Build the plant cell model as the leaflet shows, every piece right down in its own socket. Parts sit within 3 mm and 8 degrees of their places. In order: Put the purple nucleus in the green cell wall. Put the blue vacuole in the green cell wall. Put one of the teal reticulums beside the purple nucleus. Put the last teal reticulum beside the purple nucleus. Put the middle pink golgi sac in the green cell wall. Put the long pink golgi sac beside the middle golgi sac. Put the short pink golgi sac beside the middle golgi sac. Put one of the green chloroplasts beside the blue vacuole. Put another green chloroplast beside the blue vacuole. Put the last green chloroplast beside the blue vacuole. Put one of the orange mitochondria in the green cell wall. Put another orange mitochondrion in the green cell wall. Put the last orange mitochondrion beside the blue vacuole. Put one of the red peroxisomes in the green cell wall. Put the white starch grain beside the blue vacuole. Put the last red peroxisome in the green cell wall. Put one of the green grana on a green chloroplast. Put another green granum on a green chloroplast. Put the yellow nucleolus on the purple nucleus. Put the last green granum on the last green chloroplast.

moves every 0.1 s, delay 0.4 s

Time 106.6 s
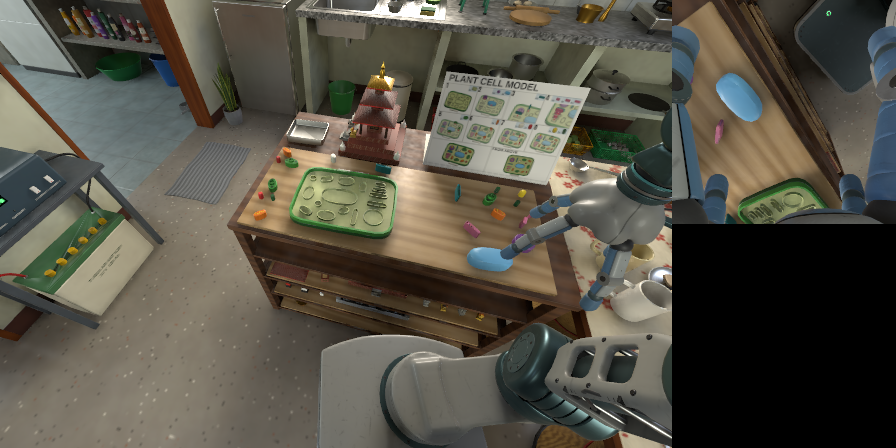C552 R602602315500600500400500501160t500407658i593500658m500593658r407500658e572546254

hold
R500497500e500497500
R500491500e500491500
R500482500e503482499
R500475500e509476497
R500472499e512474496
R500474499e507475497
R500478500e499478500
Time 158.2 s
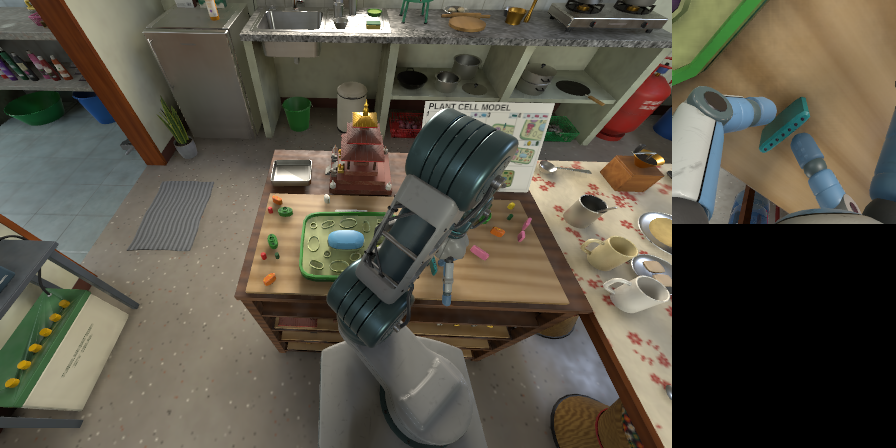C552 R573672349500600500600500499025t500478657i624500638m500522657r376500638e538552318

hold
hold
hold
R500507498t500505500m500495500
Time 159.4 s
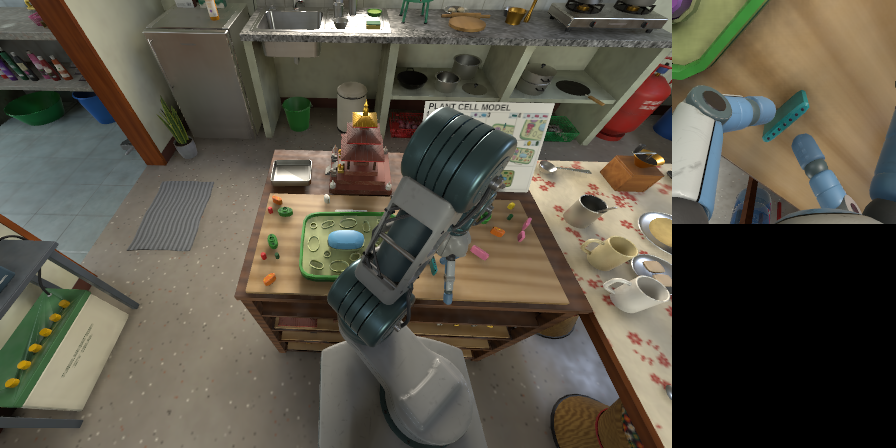C552 R572669349500600500600500498026t500478658i624500638m500523657r376500638e536551316

Rt500505500m500495500
Rt500505500m500495500
Rt500502500m500499500
Rt500503498i499500501m500495497r501500501
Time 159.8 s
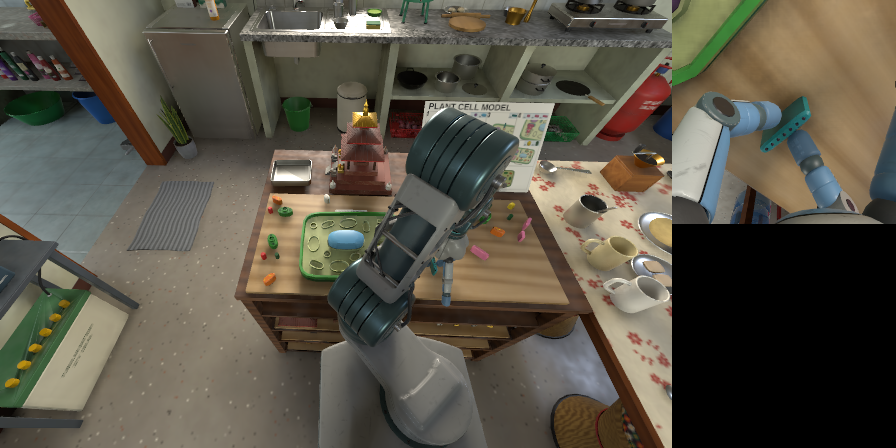C552 R572672349500600500600500498014t500484658i624500638m500517657r376500638e538551318

Ri497500503r504500503
R500499500t500505498i495500504m500492497r505500504
R500491500i495500504r505500504
R499481500i496500503m500494497r507500505
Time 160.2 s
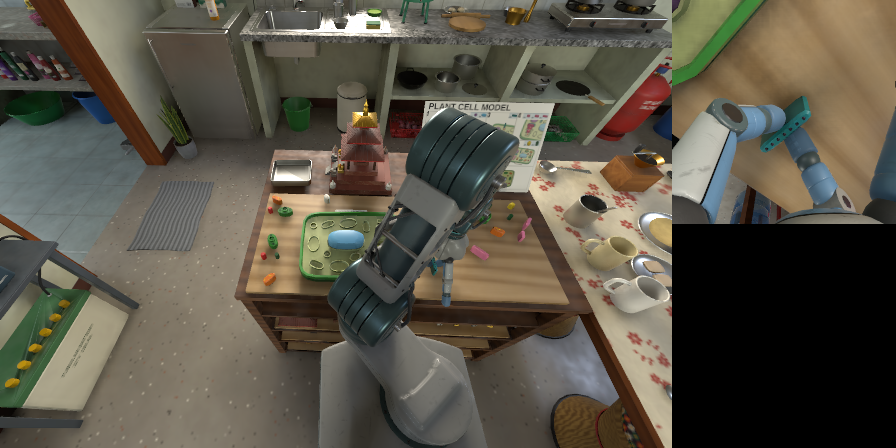C552 R572672349500600500600500498007t500488658i624500638m500514658r376500638e538551318

R491470500i494500505m500493497
R480465501t500504498i494500505r505500504
R464471501
R451483502i499500500r503500502
R444492502i502500498
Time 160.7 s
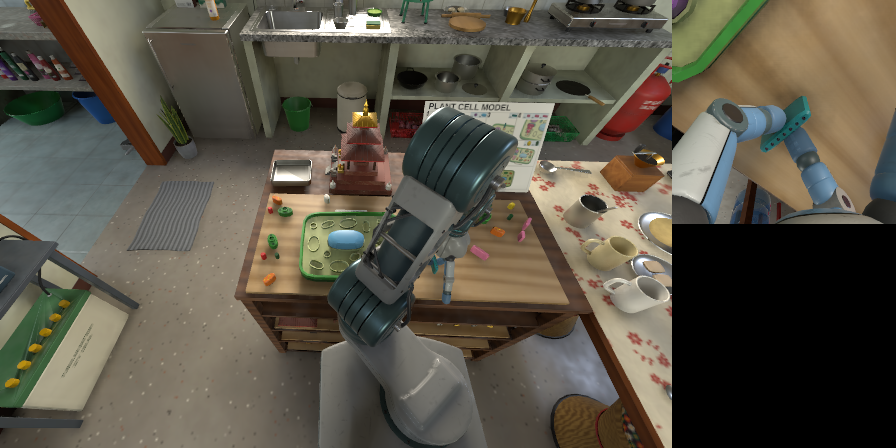C552 R572668349500600500600500498006t500489658i618500643m500514658r382500643e535550316

R443498502
R443500502500500501500i498500501r501500501
R445501502
R453508501
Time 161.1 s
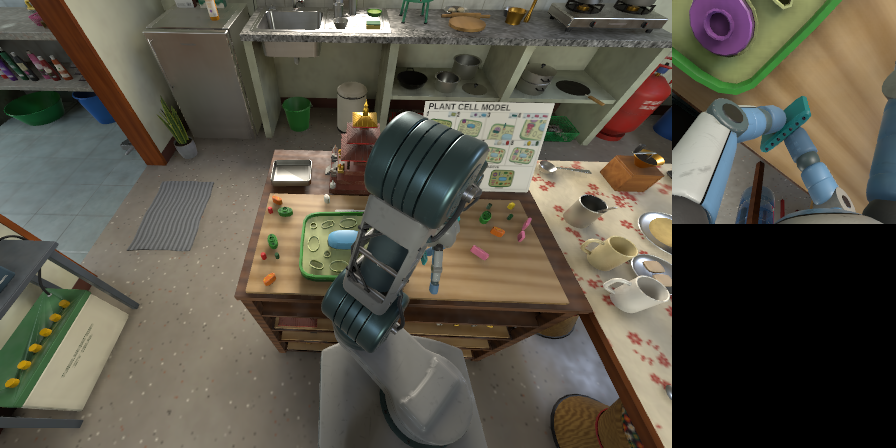C552 R559656349501600500600499498006t500489658i613500647m500514658r387500647e522546306

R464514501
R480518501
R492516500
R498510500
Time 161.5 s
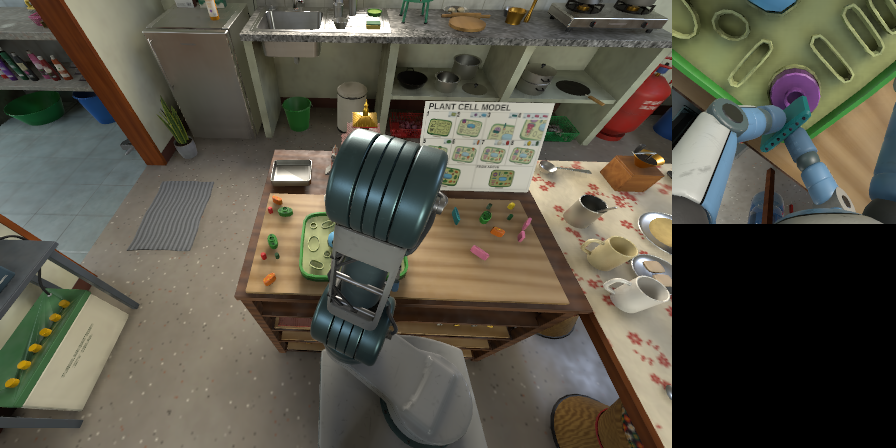C552 R535656351500600500600500498006t500489658i613500647m500514658r389500648e512545299

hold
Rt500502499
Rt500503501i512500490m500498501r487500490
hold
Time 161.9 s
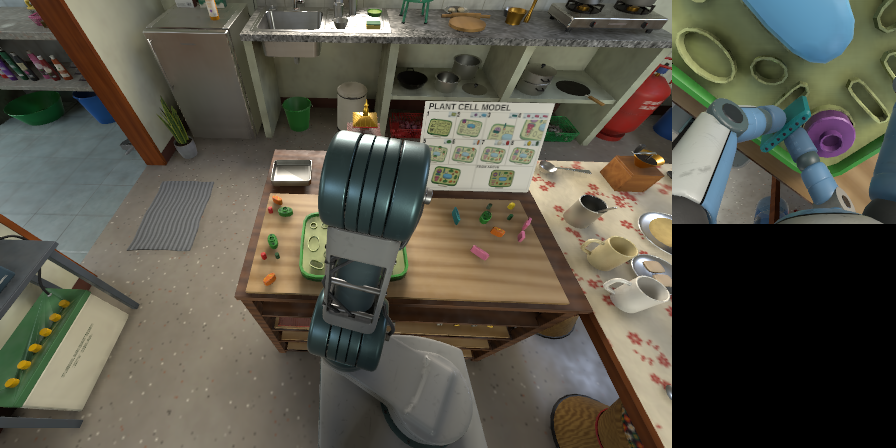C552 R524663351500600500600500498006t500489658i612500647m500514658r389500648e510546302

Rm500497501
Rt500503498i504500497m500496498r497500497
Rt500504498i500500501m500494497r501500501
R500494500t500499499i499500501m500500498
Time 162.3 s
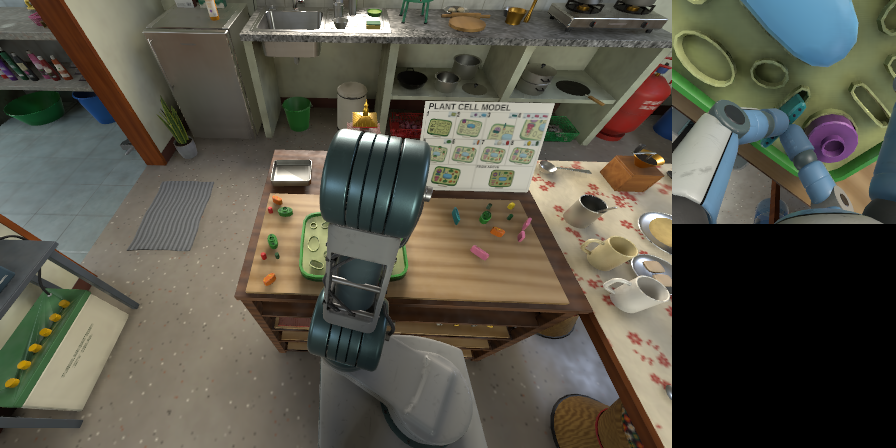C552 R524663351500600500600500498000t500492657i613500646m500509656r387500647e510546303

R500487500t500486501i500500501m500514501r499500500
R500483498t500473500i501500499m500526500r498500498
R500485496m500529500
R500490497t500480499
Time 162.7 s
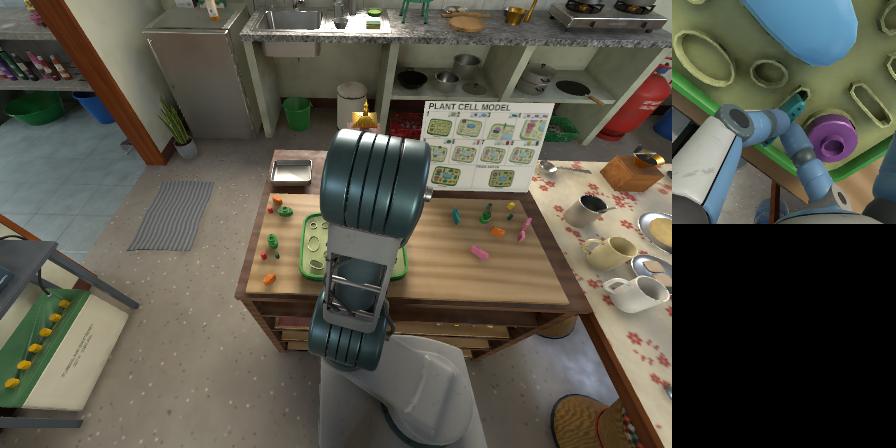C552 R524663351500600500600500498000t500493658i623500638m500508658r377500639e510546303

hold
hold
Rt500498500
Rt500502500m500498500
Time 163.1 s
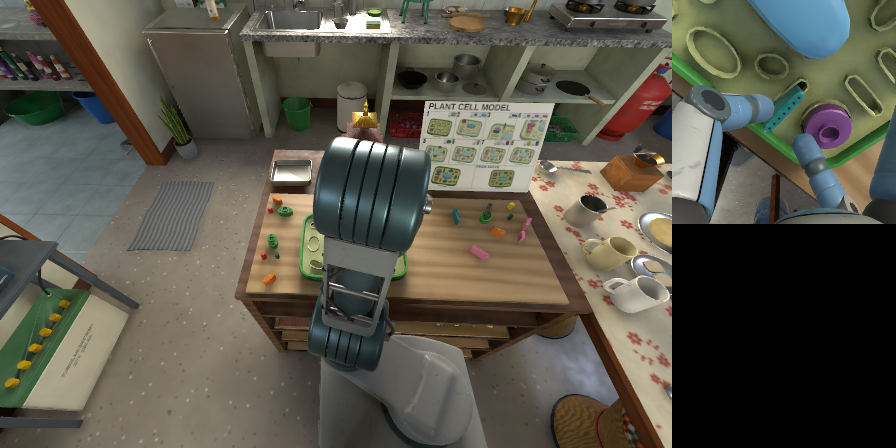C552 R524657350500600500600500498039t500471658i623500639m500529658r377500639e509545298

R501501500t500505500m500495500
R501503500500499500500
R500504500t500505500m500495500
R500505500500499500500t500505500m500495500
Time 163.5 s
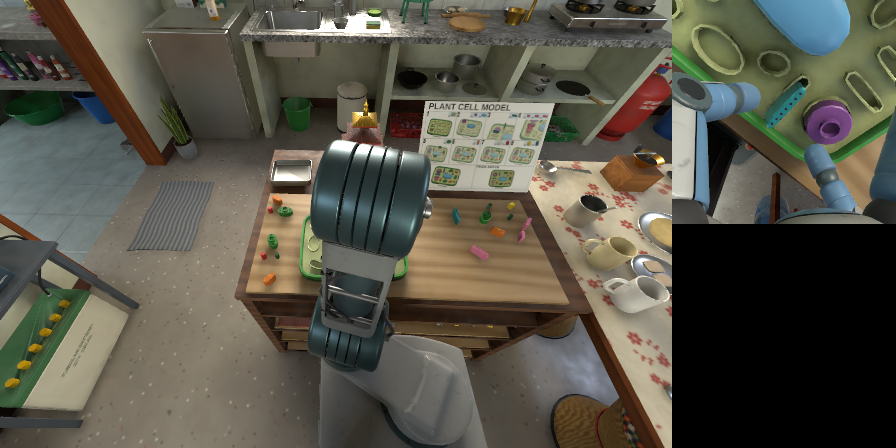C552 R524656350500600500600500498059t500461657i624500638m500539657r376500638e508545297

R500505501500499500500t500505500m500495500
R500504501t500505500m500495500
R500504500500499500500t500505500m500495500
R500505500t500505500m500495500
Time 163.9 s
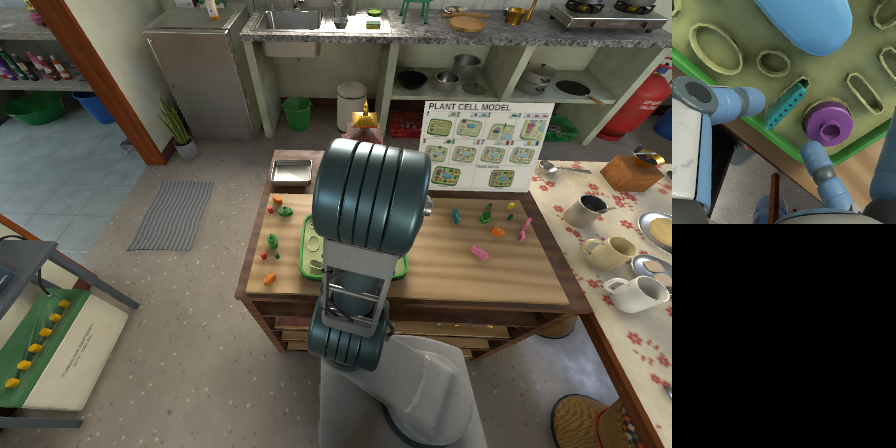C552 R524658350500600500600500499048t500467657i624500638m500534657r376500638e509545298

R500510500500499500500t500505500m500495500
R500516500t500505500m500495500
R500516500t500505500m500495500
R500511500t500505500m500495500
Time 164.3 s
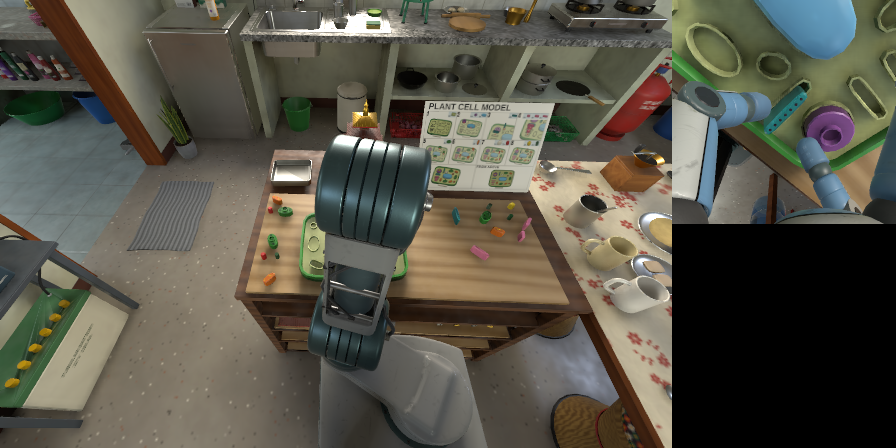C552 R524660350500600500600500500036t500473657i624500638m500528657r376500638e509545299

R500505500t500505500m500495500e498504502
R500502500t500505500m500495500
Rt500505500m500495500
Rt500505500m500495500
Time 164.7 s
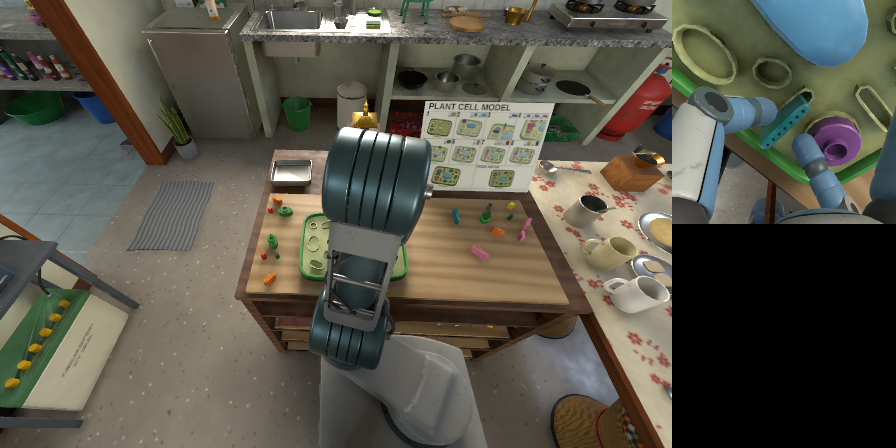C552 R524666350500600500600500501024t500479658i624500638m500523657r376500638e511546304

Rt500505500m500495500
Rt500505500m500495500
R500500500m500497500
Rt500503498i499500501m500495497r501500501
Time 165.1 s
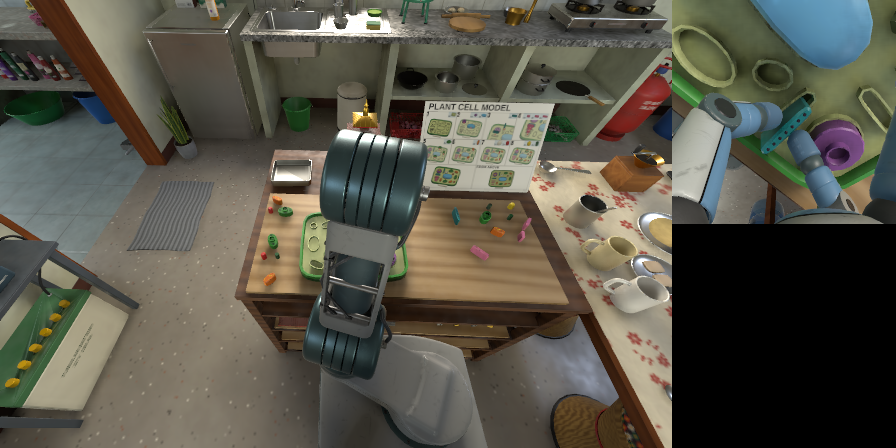C552 R524667350500600500600500501013t500485658i624500638m500517657r376500638e510548304

Ri497500503r503500503
Ri495500504r505500504
Ri495500504r505500504
R500496500501501500500i496500503r504500503
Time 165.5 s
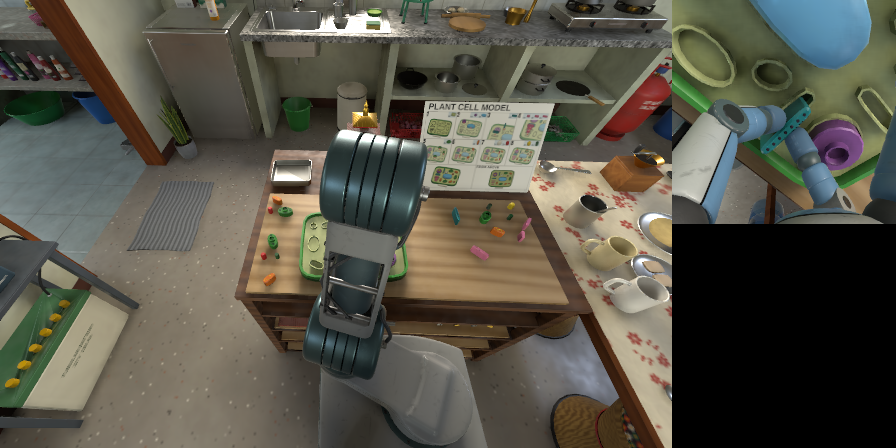C552 R524667350500600500600500501007t500489658i624500638m500515659r376500638e510548304

R500491500503501500500i494500505r506500505
R500490501506501499500i494500505r506500505
R499495501508502498500
R499498501506502499500i499500500r501500501
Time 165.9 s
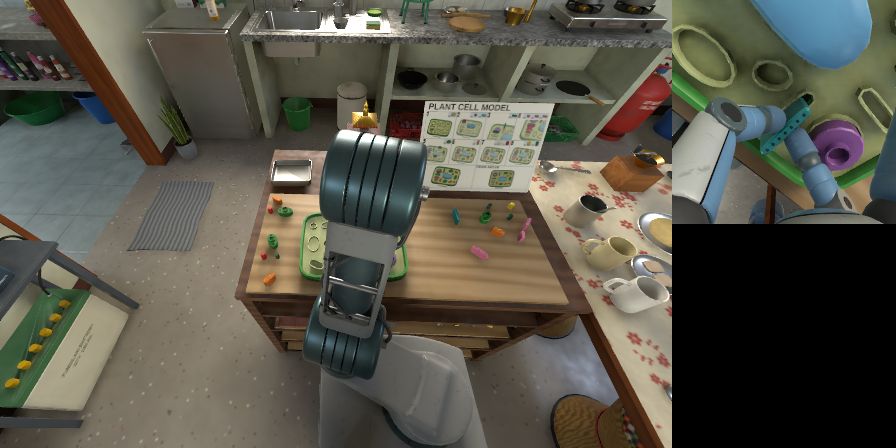C552 R524667350500600500600500501006t500489657i619500643m500514657r381500642e510548304

Ri503500498r499500499
Ri502500498r498500498
Ri498500501r498500498
Ri499500501r501500500
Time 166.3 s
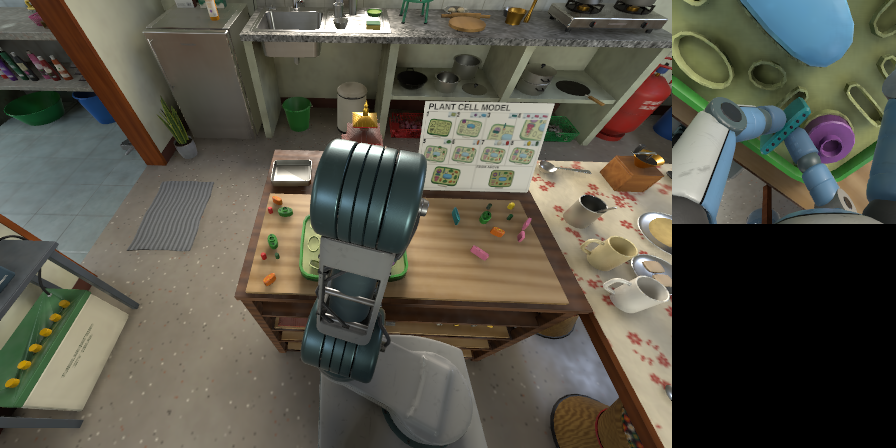C552 R524664351502600509600498498006t500489657i613500647m500514657r387500647e508546299

R500502500502500500500i497500502r503500502
R500504500503500501500e499502496
R500505500503499501500i500500499e500503498
R501505499i499500500e501503501
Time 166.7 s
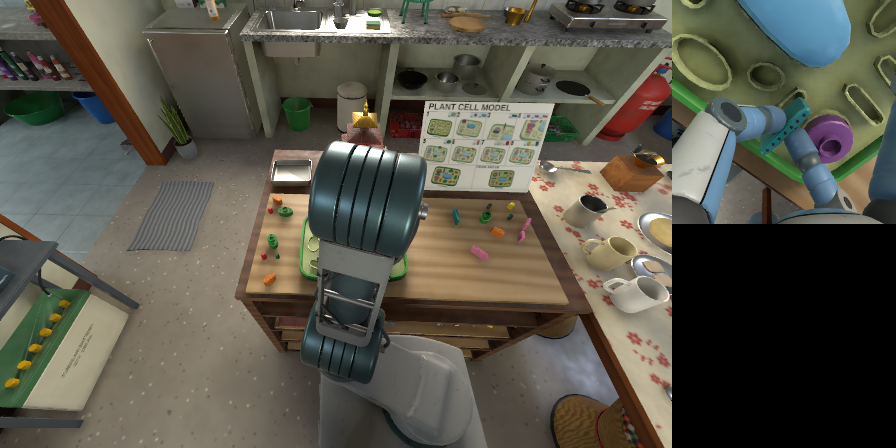C552 R524663351502600510600498498006t500489657i614500647m500514657r385500646e508546298

R501506500e501502503
R500506500e501502504
R500505500e501502503
R500505500e500503503
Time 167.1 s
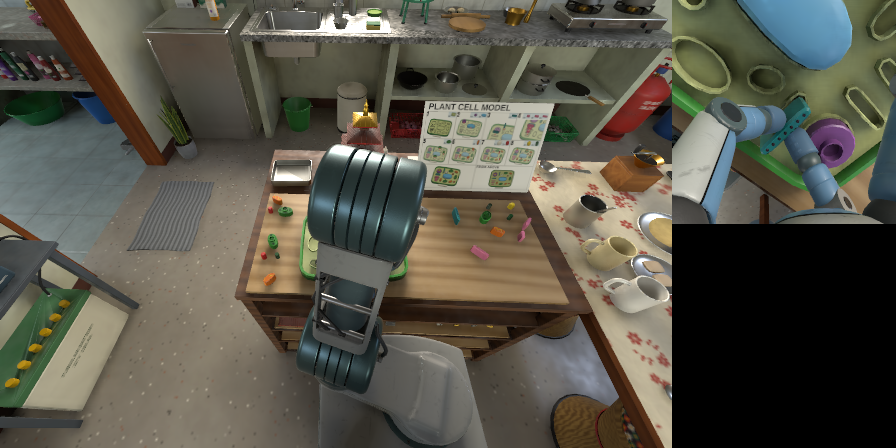C552 R524665351501599513600499499006t500489657i612500647m500514657r388500648e508547297

R500503500
R500501500
hold
hold
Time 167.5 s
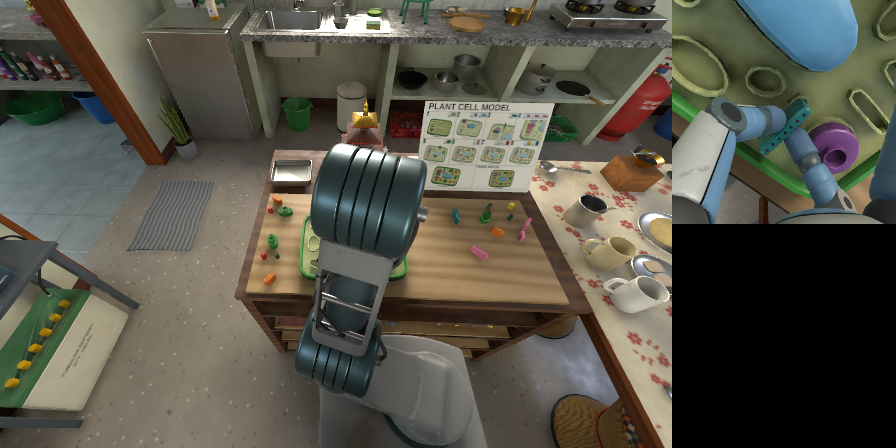C552 R524667351501599513600499499006t500489657i611500648m500514657r388500648e509547298

Rm500496498
Rt500501499m500498499
Rt500499500m500501500
R500500500t500497500m500503500
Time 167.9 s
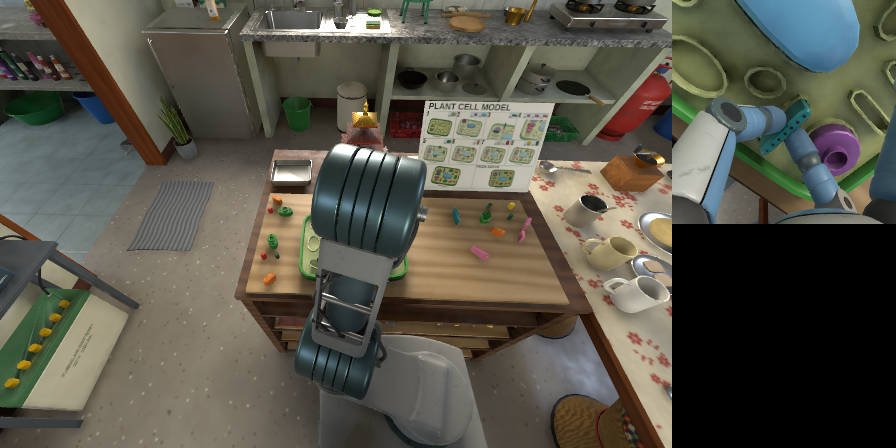C552 R524668351501599513600499499006t500489657i611500648m500514657r388500648e509548299

R500499500t500495500m500505500
R500496500
R500487500t500495500i505500497m500502500r496500497
R500481500i508500494r492500494
R500486500i509500494r490500493
Ri508500494r492500493
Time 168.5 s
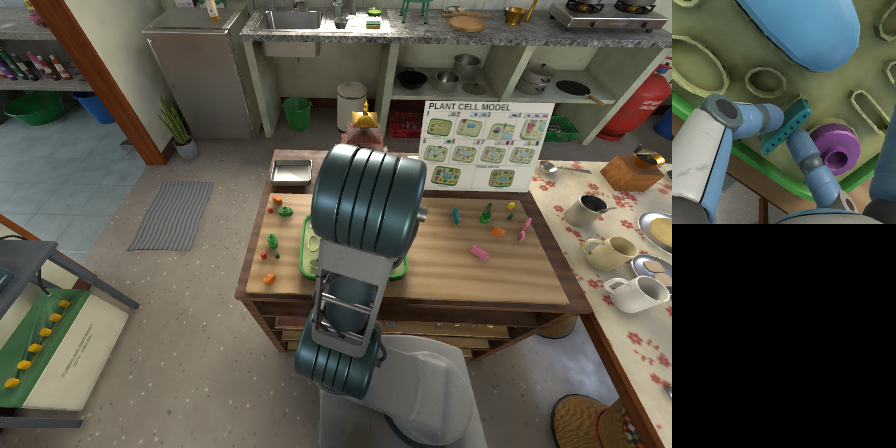C552 R524667351501599513600499499013t500485657i611500648m500518657r388500648e509548298

Ri506500495
Rr497500497
R501499500t500493500m500507500
R504493502500498500500t500481500m500518500
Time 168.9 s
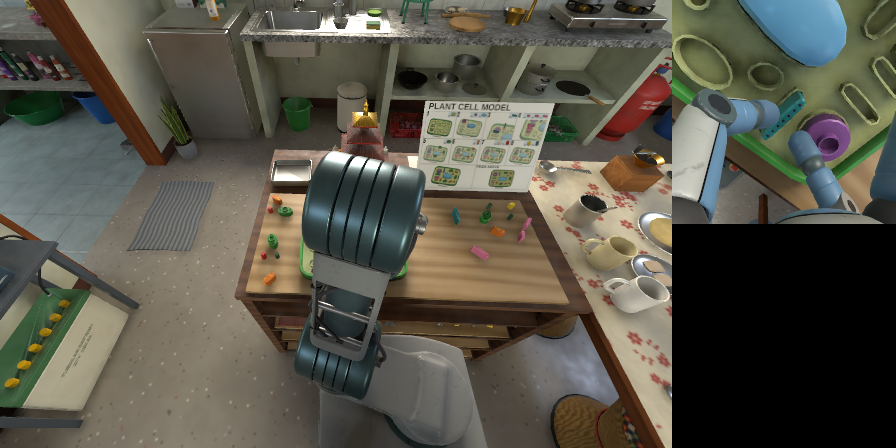C552 R524662351501599514600499499019t500481657i619500642m500519657r380500642e507546294

R509488505500495499500t500471500m500530500
R524490514499487498500t500475500m500526500
R539496523497479496500
R549500529496473495500
R552501530497471495500m500503500
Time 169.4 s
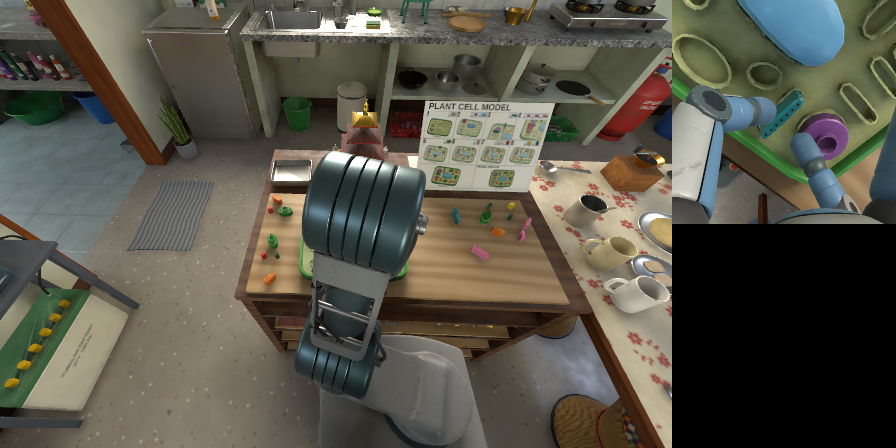C552 R525661351501599513600499500031t500474657i624500639m500525657r376500639e507546293

R553500530497470496500
R554500531496470496500
R553500531496470495500
R553500531497470496500e530517532
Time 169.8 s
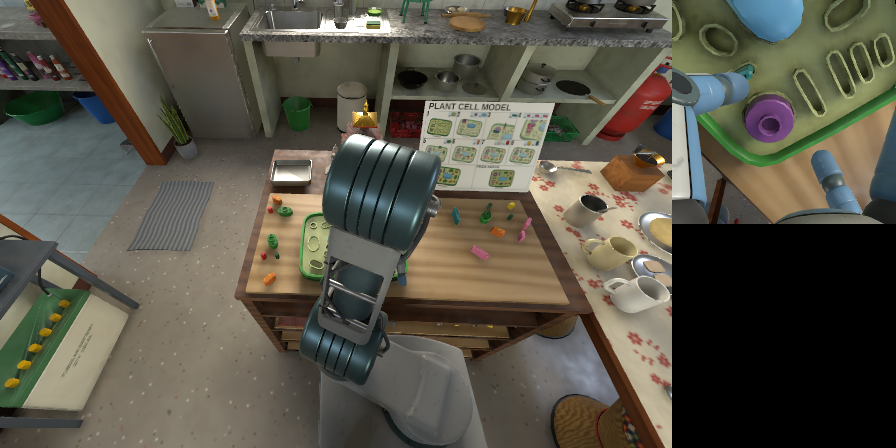C552 R539658359502599510596495527081t500450657i624500639m500550657r376500638e513547302

R553500531496470496500
R553500530496470496500
R553501531496470497500
R552500530496471497500
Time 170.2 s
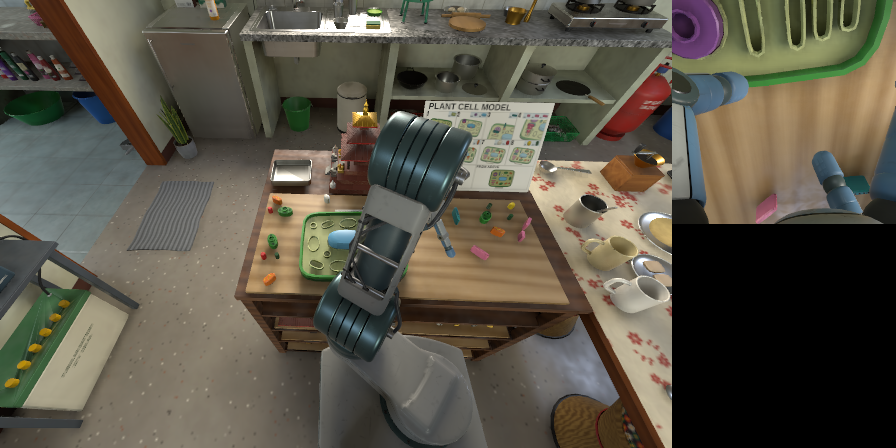C552 R562658372504600506574493567082t500449657i624500639m500551657r376500638e527552318

R546500527496474497500
R538501523497478498500
R524506515498486499500
R513509507500493499500
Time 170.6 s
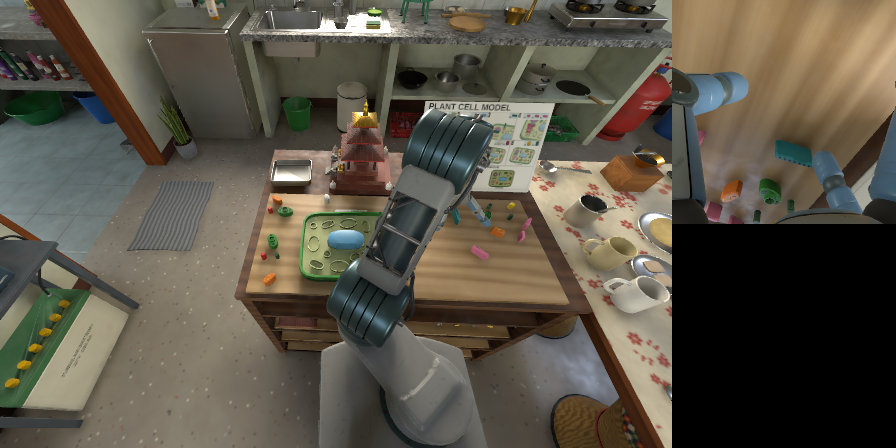C552 R585658385506600502538496593082t500449657i624500639m500551657r376500638e542560332

R503507502
hold
R500500500
hold
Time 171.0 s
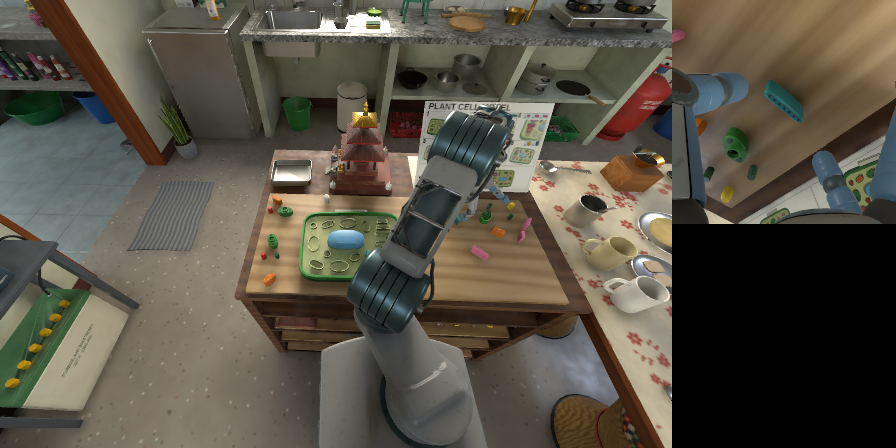C552 R601659393508600499507501600082t500449657i624500639m500551657r376500638e554567343

R500501500t500505500m500495500
R500508500
R500515500t500505500m500495500
R501519500t500505500m500495500
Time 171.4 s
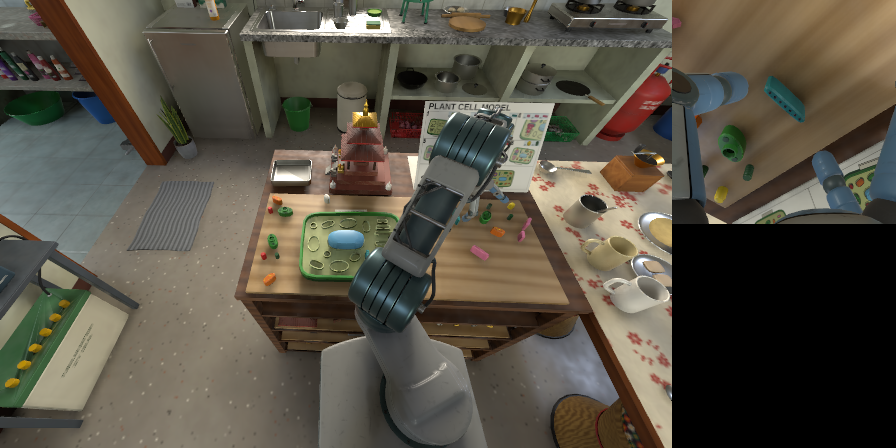C552 R602661394509600500505500600082t500449657i624500639m500551657r376500638e555568343

R501519499t500505500m500495500
R500515499t500505500m500495500
R500509500t500505500m500495500
R499504500t500505500m500495500
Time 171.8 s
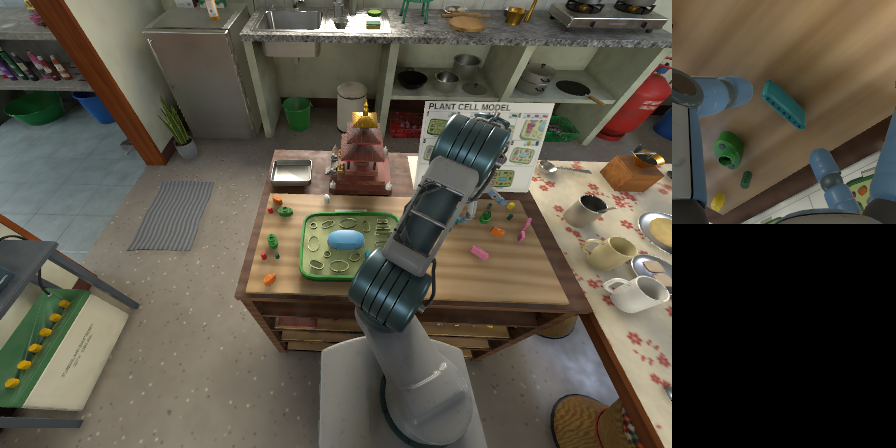C552 R602665394509600500505500600073t500454657i624500638m500546658r376500638e555569344

R500502500t500505500m500495500
Rt500505500m500495500
Rt500505500m500495500
Rt500501500m500498500
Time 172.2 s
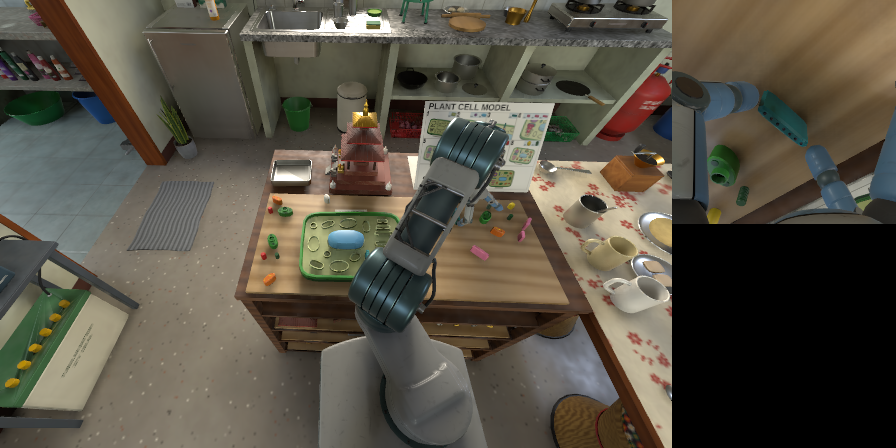C552 R603671394509600500505500600061t500461657i624500639m500540658r376500638e557571345

Rt500502499i498500501m500495498r502500502
Ri496500503r504500503
Rt500504499i495500504m500493498r505500504
R500498500i494500505m500494499r505500504
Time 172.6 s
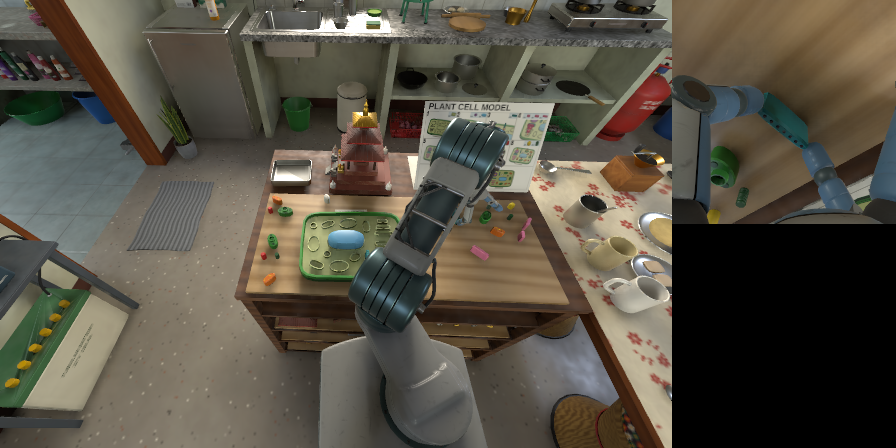C552 R603671394509600500505500600053t500465658i624500639m500537658r376500638e557572345

R500490500r507500505
R498481499500501500500i495500504
R486476494500509500500i495500504r506500504
R472477488500519501500
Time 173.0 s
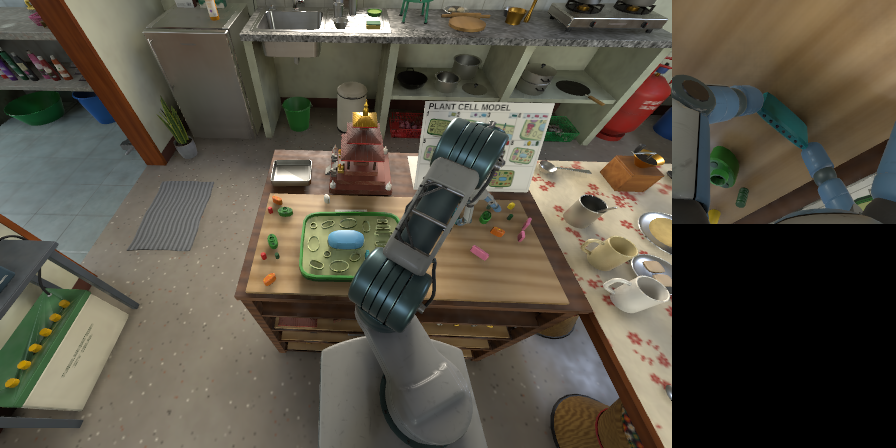C552 R603671394509600500505500600052t500464657i620500642m500536657r380500642e557572345

R458485482500529502500
R451495477500535502500e466488480
R447500476500538501500
R445500476500538501500
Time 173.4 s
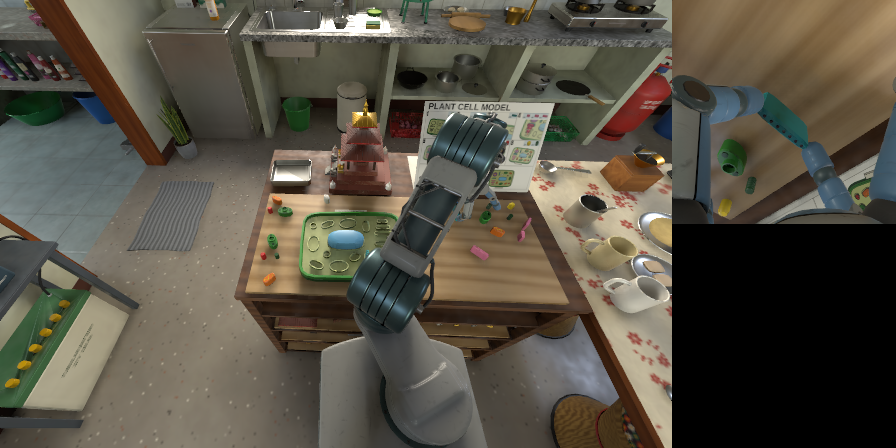C552 R599663393509600499514499599052t500465657i614500646m500536658r387500646e554568343

R446499476499538501500
R447500476499538501500
R446500476499538501500
R448500476498537500500
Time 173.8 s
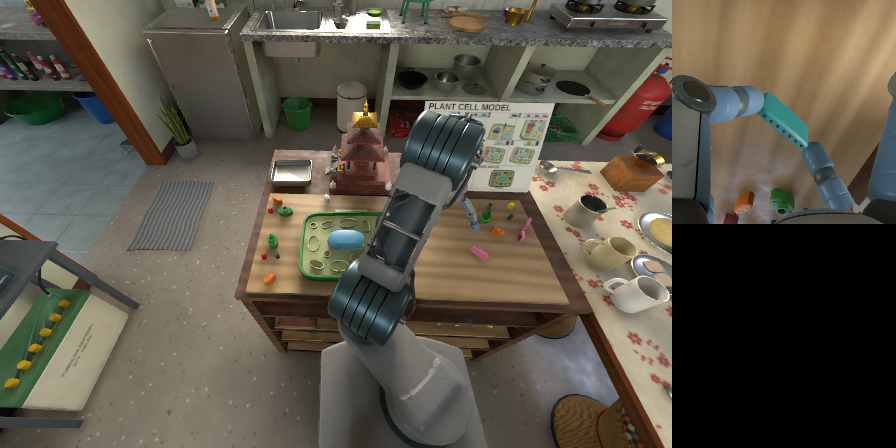C552 R578661384506600497561499579052t500465658i612500648m500536658r388500647e540562335

R454499479498533500500
R461500483499528500500
R474503488499519500500
R486506493499511501500
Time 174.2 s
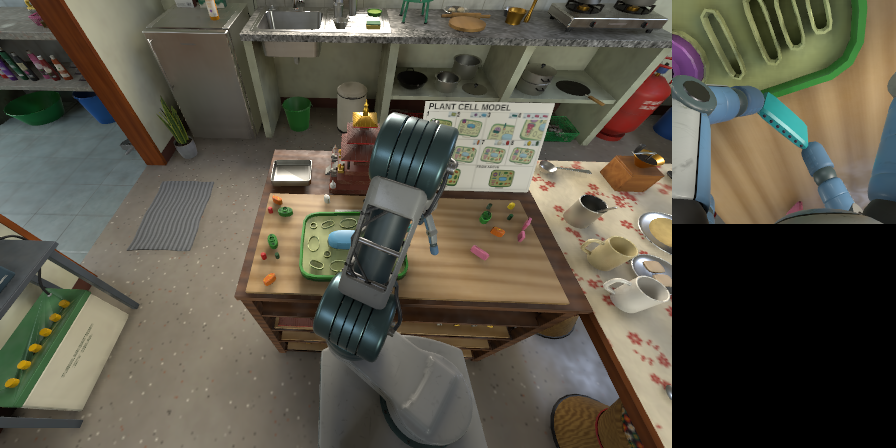C552 R555661374502600494594500535052t500465658i612500648m500536658r388500647e526557326

R495505498
hold
hold
R500502500500500500500
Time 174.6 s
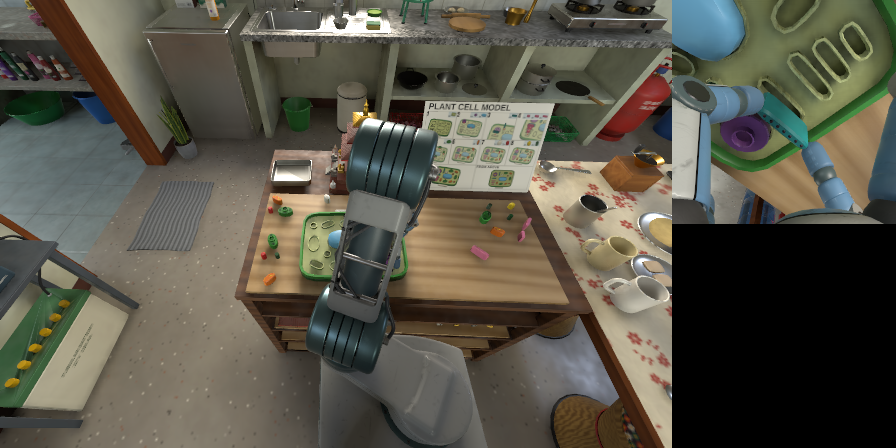C552 R540662367501600491600499500052t500465658i612500648m500536658r388500647e518554319

R500505501
R500506500
R500506500
R500505500
R500505500
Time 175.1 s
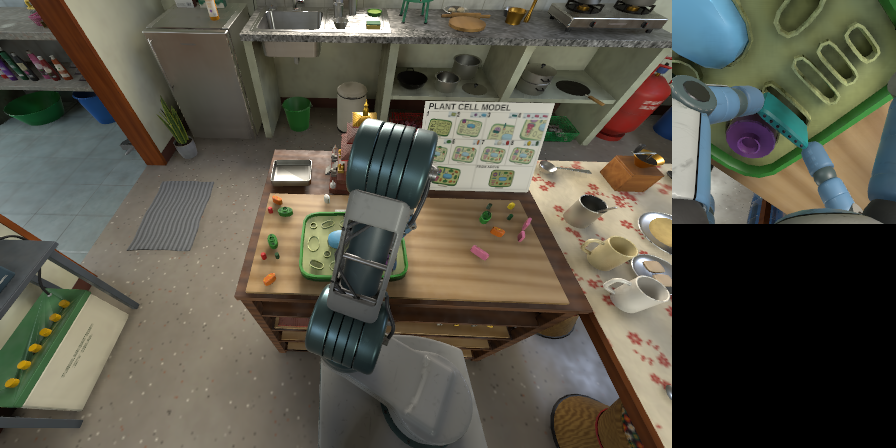C552 R539663367500600491600500498052t500465658i612500648m500536658r388500647e518554319

R500505500
R500505500
hold
R500501500
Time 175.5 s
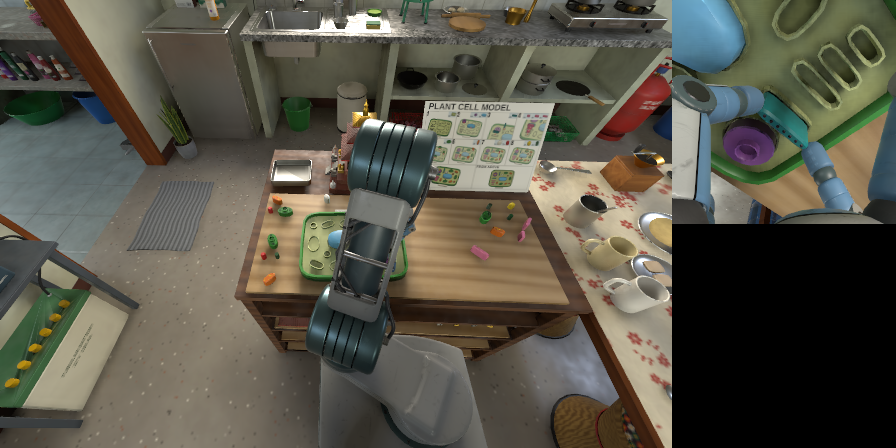C552 R539665367500600491600500498052t500465658i612500648m500536658r388500647e518555321

hold
hold
Rt500502500m500497499
Rt500501500m500501500
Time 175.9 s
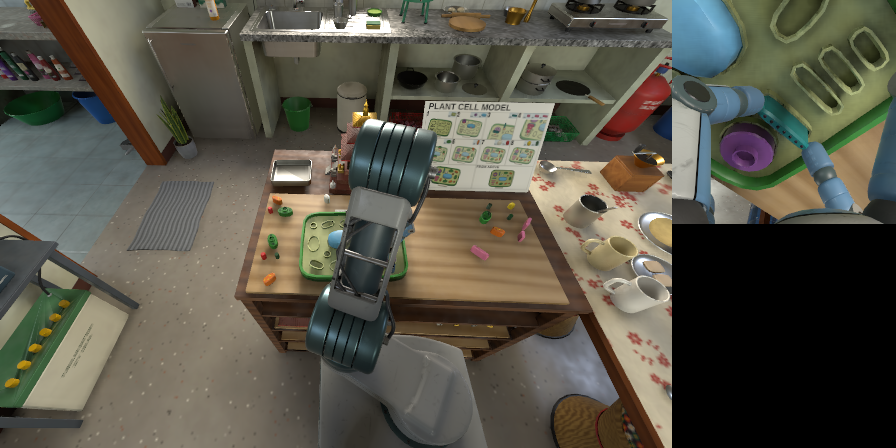C552 R539667367500600491600500498052t500465657i612500648m500536658r388500647e519556322

Rt500498500m500502500
Rt500496500m500504500
R500499500t500493500i503500498m500506500r497500498
R500495500i507500494m500504500r493500495
R500487500t500497500i509500493r491500493
R500482500i508500493r491500493
R501487500i506500495
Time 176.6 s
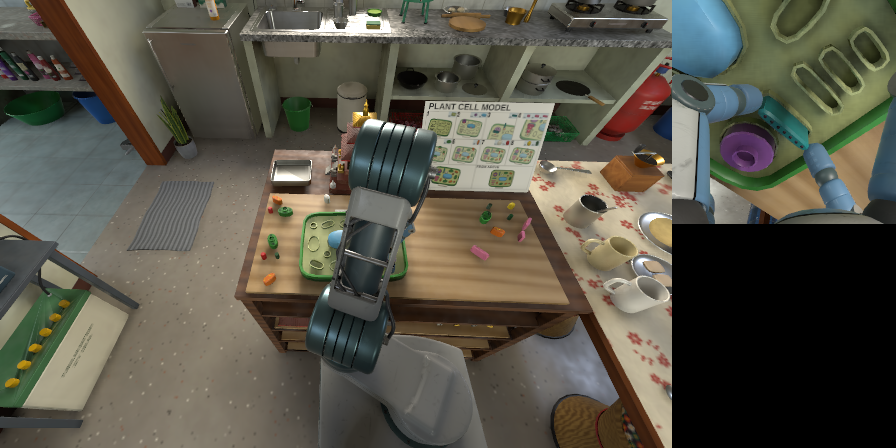C552 R539667367500600491600500498058t500462658i612500648m500539658r388500647e519556322

R501495500
Rr498500499
Ri501500499
R500499500500501500500t500507499m500492499
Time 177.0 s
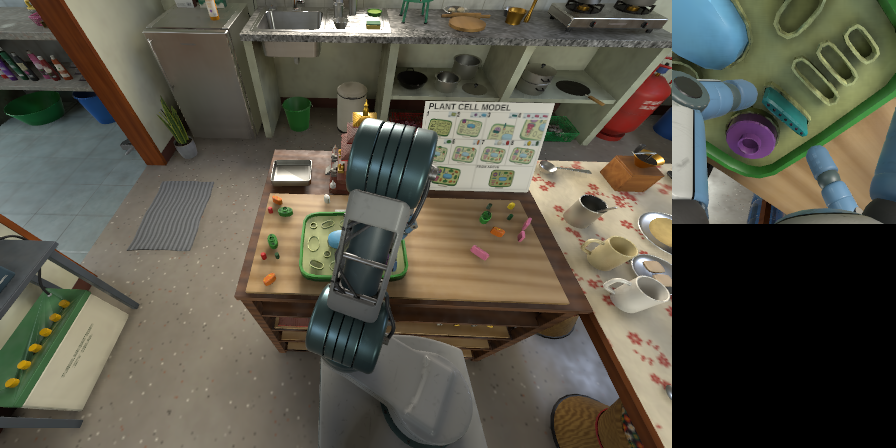C552 R539662367500600491600500498065t500458658i621500641m500542658r379500640e518554319

R505494501t500513499m500486499
R512490502500502500500t500513500
R530492505500505499500t500502500i499500501m500496499
R547497508501508499500t500502499i495500505m500495498r503500503e520507509
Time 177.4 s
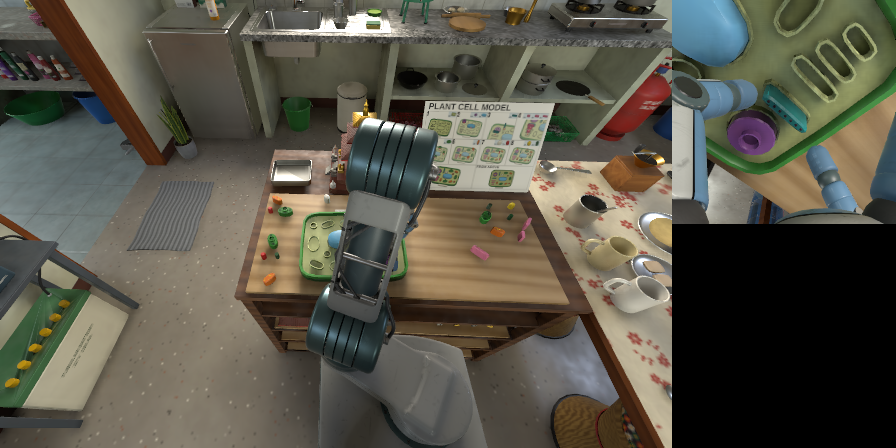C552 R539661367500600491600500498065t500458658i624500638m500542658r376500638e518554319

R558500509501509500500t500502500i499500500m500498500r500500499
R560500509501510499500t500505499i497500502m500495499r502500502
R562500510501510499500i498500501r503500502
R562500510502510499500t500500501i502500498m500500501r499500499
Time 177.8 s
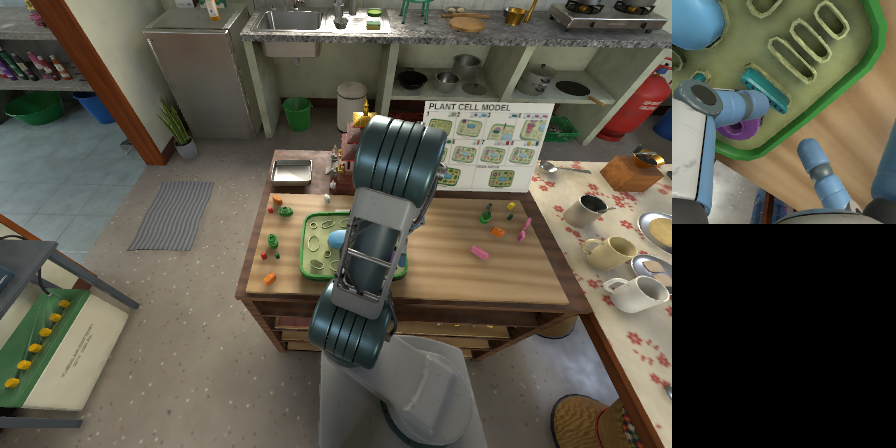C552 R548658369500600492600499492043t500469657i624500638m500531657r376500638e520553319

R562500510502510499500t500501500i502500499m500499500r499500499
R562500510502510499500t500498501i504500497m500503501r497500497
R562501510502510499500t500499500m500501501
R562500510502510499500t500499501
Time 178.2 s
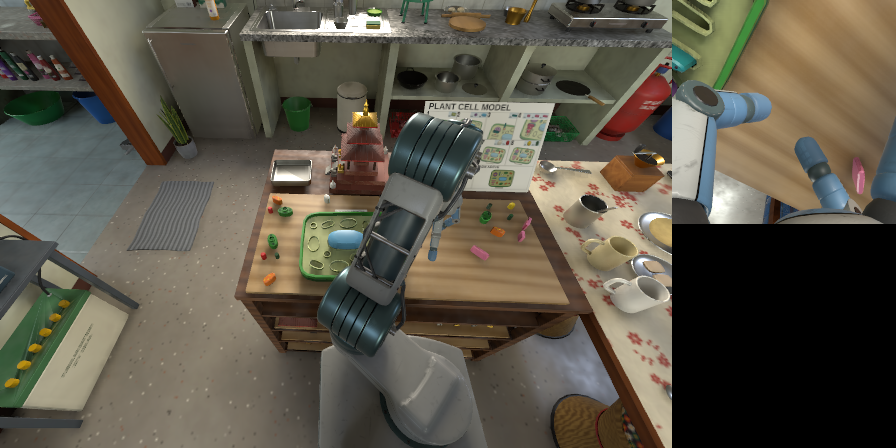C552 R574658372499600493598499478034t500473656i620500641m500526656r379500641e534557326

R561500510502510499500
R561500510502510499500e543522513
R562500510502511499500t500501500
R562500510502510499500
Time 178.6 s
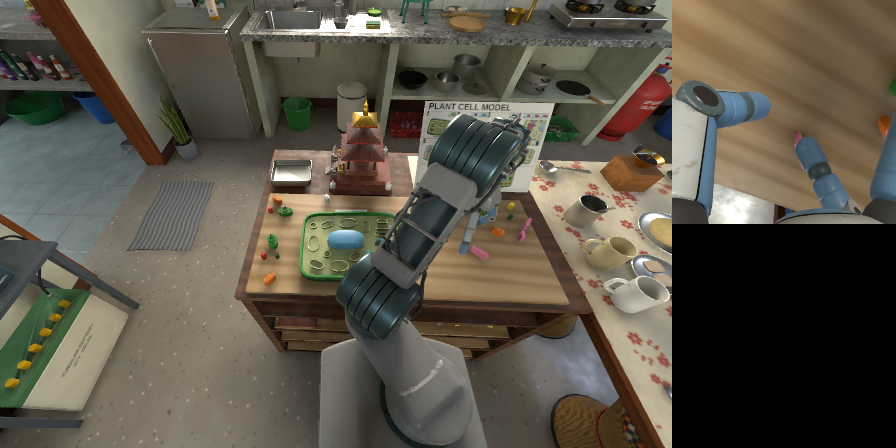C552 R600658376499600495593499464038t500472657i624500638m500528657r377500638e551563333

R562501510502510499500
R560501510502510499500
R554500509502509499500
R546501508502507500500
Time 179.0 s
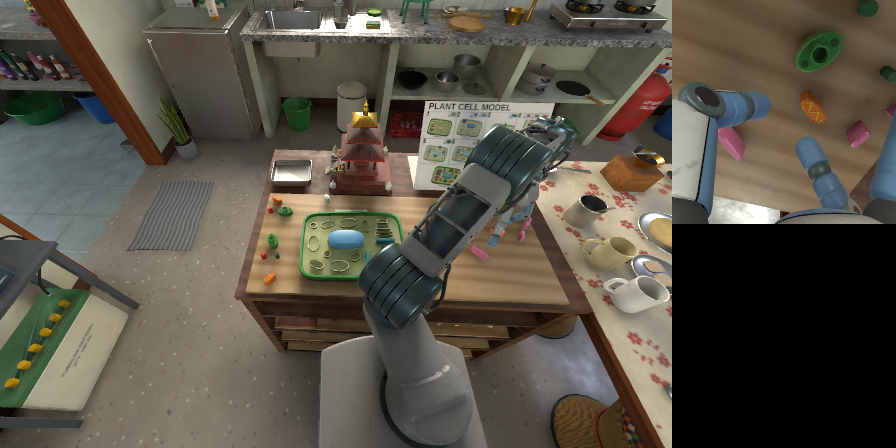C552 R626658380499600497586499450037t500472658i624500638m500528658r376500638e570571338

R529507505502504500500
R513513503502502499500
R502510502
hold
